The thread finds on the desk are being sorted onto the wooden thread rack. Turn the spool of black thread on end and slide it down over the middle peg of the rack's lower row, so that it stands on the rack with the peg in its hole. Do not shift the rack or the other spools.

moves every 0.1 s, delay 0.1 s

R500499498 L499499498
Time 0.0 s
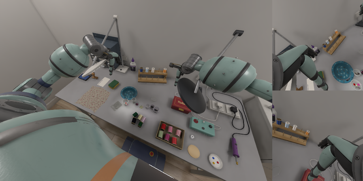C551 R571610367500600500541500591096t515488623i521606624m504606625r487607622e607551274 L466594375500600500459500409096t515512623i521394624m504394625r487393622e390575306

Lm500502500
Li498500500m500519499r500511501
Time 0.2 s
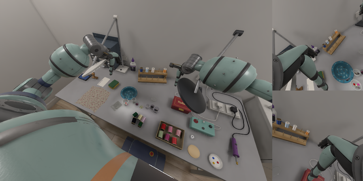C551 R571610367500600500541500591096t515488623i521606624m504606625r487607622e607551273 L466594375500600500459500409096t515512623i521394624m504394625r487393622e390575306

Li496500500m500544485r500542494
Li495500500m502556462r502564467
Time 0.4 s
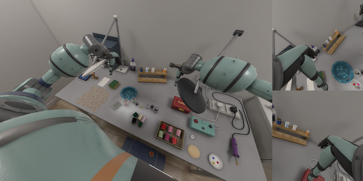C551 R571610367500600500541500591096t515488623i521606624m504606625r487607622e607551273 L466594375500600500459500409096t515512623i520394624m504405625r487399622e390575306

Lm502543456r503553448
R499499498 Li498500500m502519467r503526454
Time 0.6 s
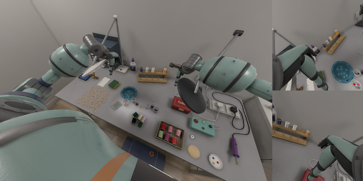C551 R571610367500600500541500591096t515488623i521606624m504606625r487607622e607551273 L466594375500600500459500409076t515512623i517395624m505446601r488448605e390575306

Lr501503475
Lm500501494r500500491
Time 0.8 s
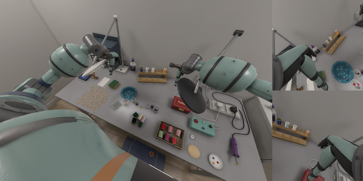C551 R571610367500600500541500591096t515488623i521606624m504606625r487607622e607551273 L465594375500600500459500409071t515512623i516396624m506456580r490461572e390575306

Li499500500m500500496r500499496
R499498498 L501501493t500497501i499504501r500500498
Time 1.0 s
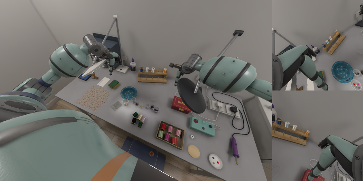C551 R571610367500600500541500591096t515488623i521606624m504606625r487607622e607551273 L465594375500600500459500409072t515512623i516395624m506456577r490460567e390575306

R499497498 L505503485500501500500t500493501i500507501
R499494498 L510506476501504500500t500490501i500510501
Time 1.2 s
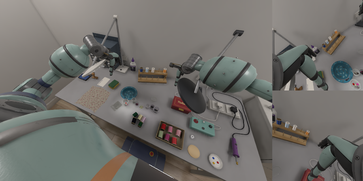C551 R571610367500600500541500591096t515488623i521606624m504606625r487607622e607551273 L466595373500600500459500409069t515511623i515397625m506456575r490460566e390575306

R499492499 L515509467501508500500t500489500i500510500
R498489499 L519512461501512501500t500490500i500510500
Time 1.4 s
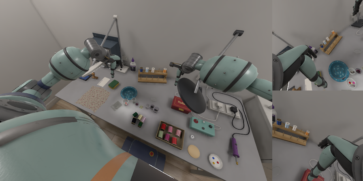C551 R571608367500600500541500591096t515488623i521606624m504606625r487607622e607550273 L469596368500600501456501410059t515504624i515404625m506456575r490460566e390576305

R498486499 L522513458500515502500t500489500i500510500
R498484500 L524515458499517502500t500489500i500511500
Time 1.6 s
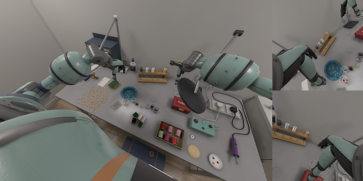C551 R570606367500600500541500591096t515488623i521606624m504606625r487607622e607549274 L474599359498600502447501415050t515498624i515410625m506456575r490460566e389577303

R498483500 L524516459498518501500t500488500i500511500
R498482500 L523516461497518500500t500489500i500506500
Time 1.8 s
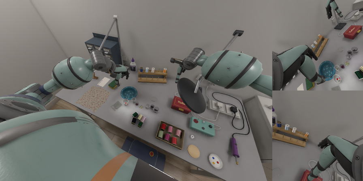C551 R570602367500600500541500591096t515488623i521606624m504606625r487607622e607548274 L480603350497600501436499423039t515491624i515417625m506456575r490460566e390579303

R498482500 L522516463496518500500t500497500i500505500
R497483500 L521517465495517500500t500498500i500504500
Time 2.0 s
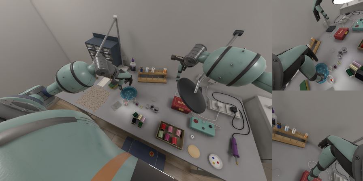C551 R570599368500600500541500591096t515488623i521606624m504606625r487607622e607546274 L485606342497600499426497433031t515484624i515421625m506456575r490460566e391581302

R498483500 L520518468494517500500t500498500
R498482500 L519519471493517499500t500497500
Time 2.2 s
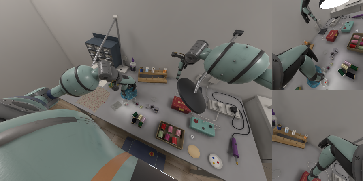C551 R569595368500600500541500591096t515488623i521606624m504606625r487607622e607545275 L490610335496600496418494443029t515484624i515424625m506456575r490460566e394584302

R497482500e492492507 L518519473492516498500t500495500i500505500m500500499
R497482500e492490507 L516520475492515497500t501486498i502515498m500500497r500500497
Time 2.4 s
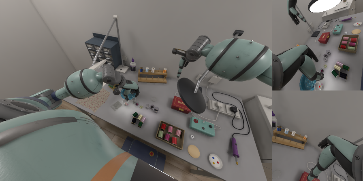C551 R569591368500600500541500591096t515488623i521606624m504606625r487607622e607543275 L494615329496599491411492455027t515482624i515425625m506456575r490460566e396587302

R498482500 L514521478492515497500t500498500i500502500m501500500r499500500
R498483500 L511524480491516497500t499503500i499496500m500500501r500500501
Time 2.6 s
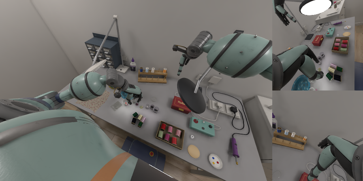C551 R569588369500600500541500591096t515488623i521606624m504606625r487607622e606540276 L498619324497599485406492466016t516475624i516433625m506456573r490460565e398590302

R498483500 L510524482491515496500t499507501
R498483500 L508526486491515495500
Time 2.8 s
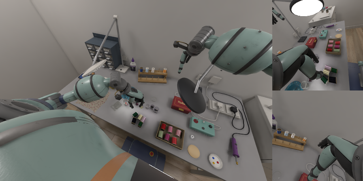C551 R569584369500600500541500591096t515488623i521606624m504606625r487607622e606538276 L501625320497598479403492478022t515479624i515428625m506456574r490460566e401592301

R497482500 L506528489491515495500
R497482500 L502529493491514495500
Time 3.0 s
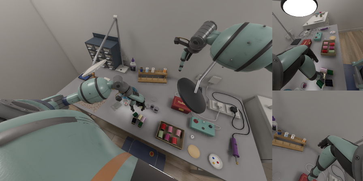C551 R568580370500600500541500591096t515488623i521606624m504606625r487607622e606536276 L502630317498596472401495490025t515481624i515426625m506456574r490460566e402594300

R498482500 L499529497491514495500
R498483500 L496528502492515495500
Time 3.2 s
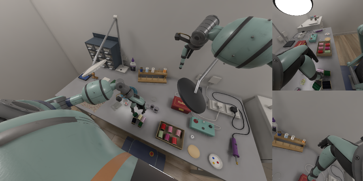C551 R568577370500600500541500591096t515488623i521606624m504606625r487607622e605535277 L503637315498594466400498501025t515481624i515425625m506456574r490460566e404596300

R498484500 L494527505492515495500
R498486499 L491527509492513495500
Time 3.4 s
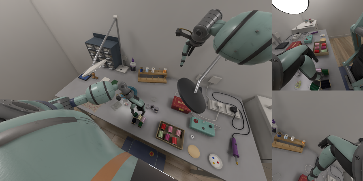C551 R568573370500600500541500591096t515488623i521606624m504606625r487607622e604533277 L502643316497592460401503513025t515481624i515425625m506456574r490460566e407598300

R498488499 L488528511493511495500
R498492499 L488523511496508497500
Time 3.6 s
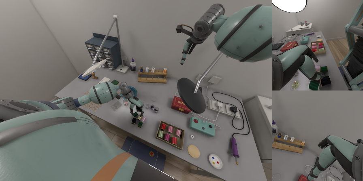C551 R567570371500600500541500591096t515488623i521606624m504606625r487607622e604532277 L500649318497589454403508522025t515481624i515425625m506456574r490460566e410599301

R499495498 L490516509499504499500
R499497498 L494509505
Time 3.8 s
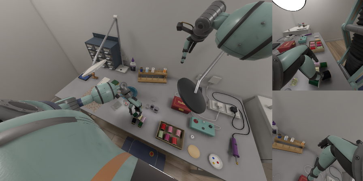C551 R567569371500600500541500591096t515488623i521606624m504606625r487607622e604531278 L498654321496588452404510526025t515481624i515425625m506456574r490460566e413600301

L497503501
hold
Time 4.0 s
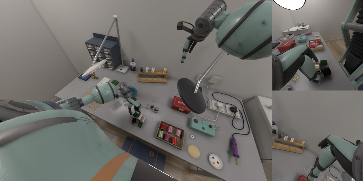C551 R567569371500600500541500591096t515488623i521606624m504606625r487607622e603530278 L497656322496588452404510527025t515481624i515425625m506456574r490460566e414601302

R500499498
hold
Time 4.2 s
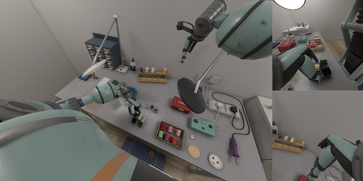C551 R567569371500600500541500591096t515488623i521606624m504606625r487607622e603530278 L497656322496588452404510527025t515481624i515425625m506456574r490460566e414601302

hold
hold
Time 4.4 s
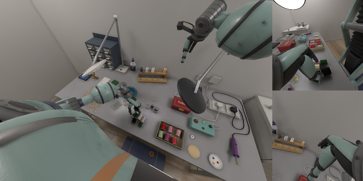C551 R567569371500600500541500591096t515488623i521606624m504606625r487607622e603530278 L497656322496588452404510527025t515481624i515425625m506456574r490460566e414601302

R498498496 L498499498
hold
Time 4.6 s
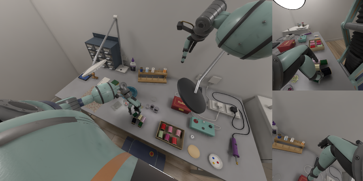C551 R567568371500600500541500591096t515488623i521606624m504606625r487607622e603530278 L497656322496588452404510527025t515481624i515425625m506456574r490460566e414601302

L499499498
hold
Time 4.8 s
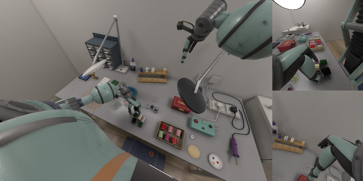C551 R567568370500600500541500591096t515488623i521606624m504606625r487607622e604530278 L496656322496588452404510527025t515481624i515425625m506456574r490460566e414601302

hold
hold
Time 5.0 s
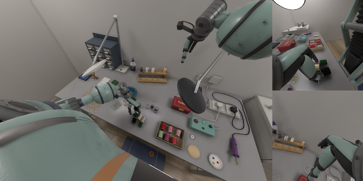C551 R567568370500600500541500591096t515488623i521606624m504606625r487607622e604530278 L496656322496588452404510527025t515481624i515425625m506456574r490460566e414601302

R499501498
R499504498e494506505 L499498499e510507505
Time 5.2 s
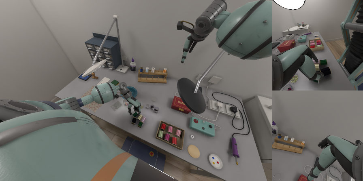C551 R567568370500600500541500591096t515488623i521606624m504606625r487607622e604530277 L496656321496588452404510527025t515481624i515425625m506456574r490460566e414601302

R499508498e494510505 Le509510506
R500511498e493516505 Le507512507
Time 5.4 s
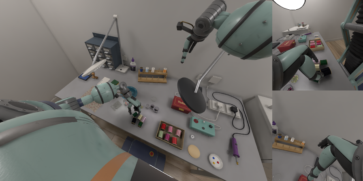C551 R567569370500600500541500591096t515488623i521606624m504606625r487607622e604529278 L496654322496588453404510527025t515481624i515425625m506456574r490460566e414600302

R499512498e493518505 Le506512508
R499515498e493520505 L500498499e506514509
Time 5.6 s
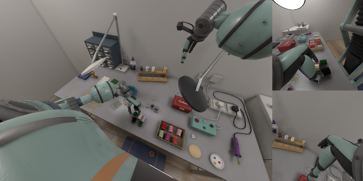C551 R567569370500600500541500591096t515488623i521606624m504606625r487607622e604529278 L496651322496588453404510527025t515481624i515425625m506456574r490460566e413599302

R499517498e493522505 Le506515509
R499518498e493524505 Le505516509
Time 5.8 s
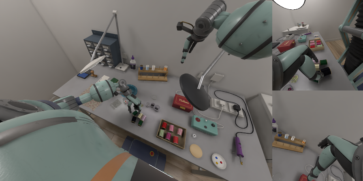C551 R567569370500600500541500591096t515488623i521606624m504606625r487607622e604529277 L496647322496588453404510527025t515481624i515425625m506456574r490460566e412598302

R499518498e493524505 Le505517509
R499518498e493524505 Le506517509
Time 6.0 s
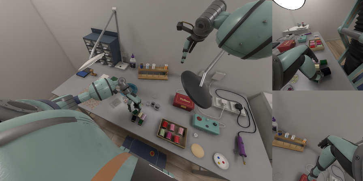C551 R567569370500600500541500591096t515488623i521606624m504606625r487607622e604528278 L496643322496588453404510527025t515481624i515425625m506456574r490460566e411596303

R499517499e494523505 Le507516509
R499516499e494522505 Le507515509
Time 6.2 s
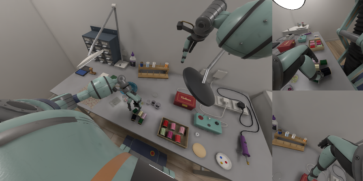C551 R567568371500600500541500591096t515488623i521606624m504606625r487607622e604528278 L496638322496588453404510527025t515481624i515425625m506456574r490460566e410595304

R500515498e494520505 L500500499e507513508
R500512498e494517505 Le508511507
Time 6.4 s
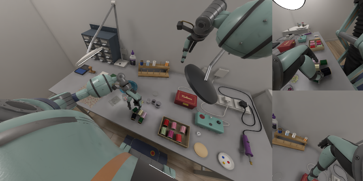C551 R567568371500600500541500591096t515488623i521606624m504606625r487607622e604528278 L497634322496588453404510527025t515481624i515425625m506456574r490460566e409594305

R499509498e494514505 Le508509507
R499506498e493511506 L499500499
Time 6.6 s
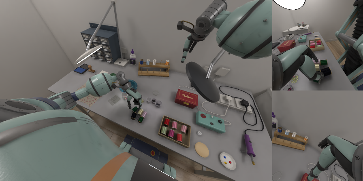C551 R567568371500600500541500591096t515488623i521606624m504606625r487607622e604529278 L497632322496588453404510527025t515481624i515425625m506456574r490460566e409594306

R499502498
hold
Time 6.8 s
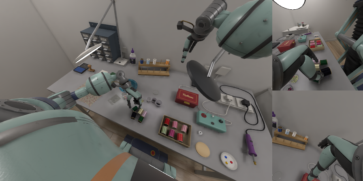C551 R567568371500600500541500591096t515488623i521606624m504606625r487607622e604529278 L497630322496588453404510527025t515481624i515425625m506456574r490460566e409594306

hold
hold
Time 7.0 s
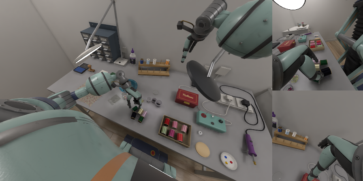C551 R567568371500600500541500591096t515488623i521606624m504606625r487607622e604530278 L497631322496588453404510527025t515481624i515425625m506456574r490460566e409594306

hold
L498509495
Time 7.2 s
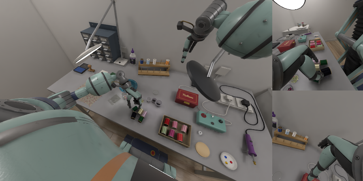C551 R567568371500600500541500591096t515488623i521606624m504606625r487607622e604530278 L497631322496588453404510527025t515481624i515425625m506456574r490460566e409594306

L497518490500501499500
L497523487
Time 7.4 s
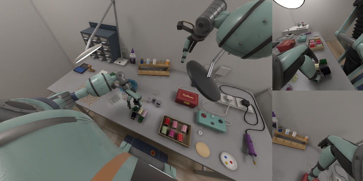C551 R567568371500600500541500591096t515488623i521606624m504606625r487607622e604530278 L496633321496588452404510527025t515481624i515425625m506456574r490460566e409594306

L498524487
L498520489500500500500
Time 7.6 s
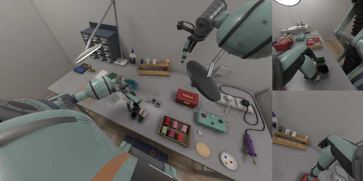C551 R567568371500600500541500591096t515488623i521606624m504606625r487607622e604530278 L496639318496588452405511528025t515481624i515425625m506456574r490460566e408596304

L498515490
L499508494
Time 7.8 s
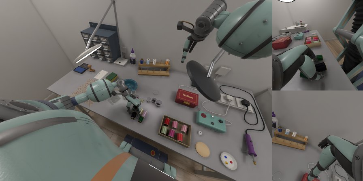C551 R567568371500600500541500591096t515488623i521606624m504606625r487607622e604530278 L496643316496588452405511528025t515481624i515425625m506456574r490460566e408597302

L500503497
hold
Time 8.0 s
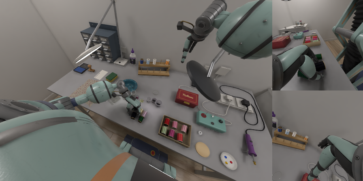C551 R567568371500600500541500591096t515488623i521606624m504606625r487607622e604530278 L496644315496588452405511528025t515481624i515425625m506456574r490460566e408598301

hold
Lt500497500i500501500
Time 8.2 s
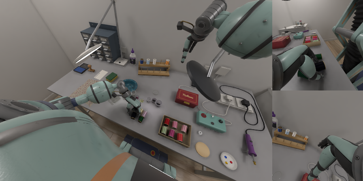C551 R567568371500600500541500591096t515488623i521606624m504606625r487607622e604530278 L496644315496588452405511528025t515481624i515425625m506456574r490460566e408598301

L499499499t500493500i500504500
Li500508500
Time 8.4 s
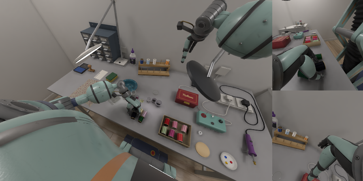C551 R567568371500600500541500591096t515488623i521606624m504606625r487607622e604530278 L496644315496588452405511528024t515480624i515426625m506456574r490460566e408598301

Lt500495500i500510500
Lt500495500i500504500
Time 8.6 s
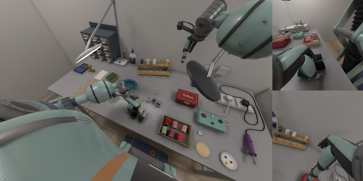C551 R567568371500600500541500591096t515488623i521606624m504606625r487607622e604530278 L496644315496588452405511528017t515476625i515430625m506456574r490460566e408598301

Lt501495499r500500499
Lt501487497i501509498m500500497r500500497
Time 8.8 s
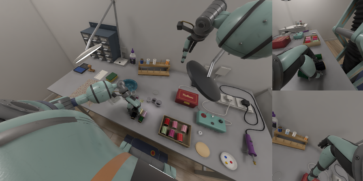C551 R567568371500600500541500591096t515488623i521606624m504606625r487607622e604530278 L496644315496588452405511528017t515476625i515431626m506456574r490460566e408598301

Lt502481495i503517495
L499498499t501481494i503520494m500500497r500500497
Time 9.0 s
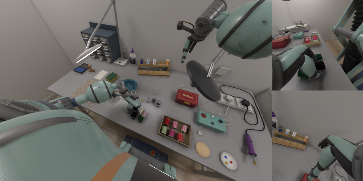C551 R567568371500600500541500591096t515488623i521606624m504606625r487607622e604530278 L496644315496588452405511528015t515473624i515430626m506456573r490460565e408598301

L497491498t501480494i503522493m500500497r500500497
L496483498i502521494m500500497r500500497
